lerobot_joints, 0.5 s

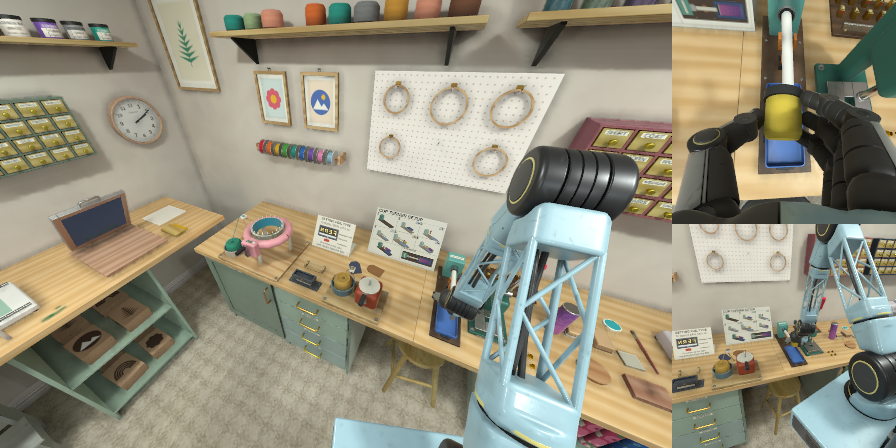R joints 18 38 1 134 11 -32 82, 652 -207 143, 58 -28 -76, -37 -93 6, 46, tips 0 -36 175, 30 29 178, 0 33 178, -30 26 177. Torso joints 601. Base. Camera 27 214 967, 80 9 -59, 12 -99 0
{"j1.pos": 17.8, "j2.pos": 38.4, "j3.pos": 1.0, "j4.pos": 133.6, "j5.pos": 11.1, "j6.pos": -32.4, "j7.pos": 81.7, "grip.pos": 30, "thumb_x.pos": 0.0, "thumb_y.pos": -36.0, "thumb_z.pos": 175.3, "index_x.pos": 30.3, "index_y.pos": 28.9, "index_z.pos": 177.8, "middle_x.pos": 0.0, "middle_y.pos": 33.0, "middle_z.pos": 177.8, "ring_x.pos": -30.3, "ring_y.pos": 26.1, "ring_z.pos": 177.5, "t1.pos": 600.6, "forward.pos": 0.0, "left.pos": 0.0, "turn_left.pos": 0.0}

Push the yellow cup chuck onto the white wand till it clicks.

{"j1.pos": 24.0, "j2.pos": 44.0, "j3.pos": 3.0, "j4.pos": 134.2, "j5.pos": -0.9, "j6.pos": -42.6, "j7.pos": 87.0, "grip.pos": 20, "thumb_x.pos": 0.0, "thumb_y.pos": -8.2, "thumb_z.pos": 166.1, "index_x.pos": 30.3, "index_y.pos": 14.7, "index_z.pos": 174.1, "middle_x.pos": 0.0, "middle_y.pos": 18.0, "middle_z.pos": 174.3, "ring_x.pos": -30.3, "ring_y.pos": 12.0, "ring_z.pos": 173.4, "t1.pos": 600.3, "forward.pos": 0.0, "left.pos": 0.0, "turn_left.pos": 0.0}
